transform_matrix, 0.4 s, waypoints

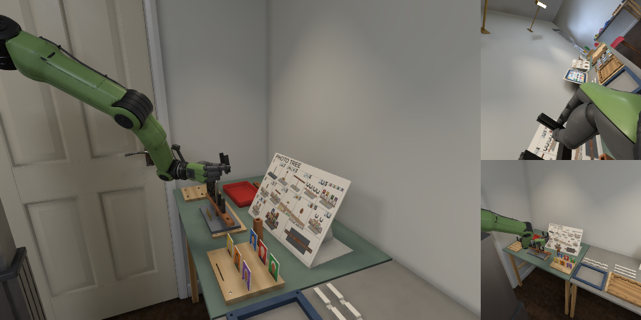R -71 -708 290, -24 -97 0, -97 24 3, 0, tips 15 37 124, 16 55 125, 7 44 65, -9 38 59. Base. Camera -833 -331 558, 83 -48 -28, -50 -86 -3
matrix: 0.025 -0.970 -0.242 -0.071 -0.006 0.241 -0.970 -0.708 1.000 0.025 0.000 0.290; gripper: 0.000; thumb: 0.015 0.037 0.124; index: 0.016 0.055 0.125; middle: 0.007 0.044 0.065; ring: -0.009 0.038 0.059
base: 0.000 0.000 0.000

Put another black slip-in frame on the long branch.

matrix: 0.025 -0.970 -0.241 -0.071 -0.005 0.241 -0.971 -0.708 1.000 0.026 0.001 0.195; thumb: 0.016 0.049 0.119; index: 0.018 0.044 0.121; ring: -0.010 0.038 0.058
base: 0.000 0.000 -0.001
